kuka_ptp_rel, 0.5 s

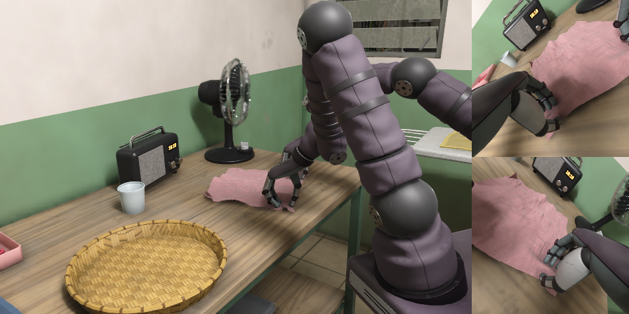R joints -50 67 -47 68 62 42 -63, 676 105 835, 0 0 -100, 63 78 0, 21, tips 15 22 139, 21 57 140, 4 59 140, -12 58 136, -27 61 121. L joints -9 18 -2 142 -95 49 139, 499 231 835, 0 0 -100, -63 -77 0, 22, tips 14 -21 139, 21 -59 140, 4 -57 141, -13 -58 136, -28 -60 121. Torso joints 443. Camera -461 670 1339, 90 -28 -32, -30 -95 -3

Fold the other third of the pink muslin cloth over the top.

R: GRIP(5.8)
R: SET_thumb({thumb_x -0.1, thumb_y 6.0, thumb_z 0.1})
R: SET_index({index_x 0.0, index_y -7.9, index_z 0.1})
R: SET_middle({middle_x 0.0, middle_y -6.6, middle_z 0.0})
R: SET_ring({ring_x 0.0, ring_y -8.2, ring_z 0.1})
R: SET_little({little_x 0.0, little_y -8.3, little_z 0.0})
L: GRIP(6.9)
L: SET_thumb({thumb_x 0.0, thumb_y -5.3, thumb_z 0.1})
L: SET_index({index_x 0.0, index_y 6.4, index_z 0.0})
L: SET_middle({middle_x 0.0, middle_y 8.0, middle_z 0.1})
L: SET_ring({ring_x 0.0, ring_y 8.2, ring_z 0.1})
L: SET_little({little_x 0.0, little_y 9.9, little_z 0.1})
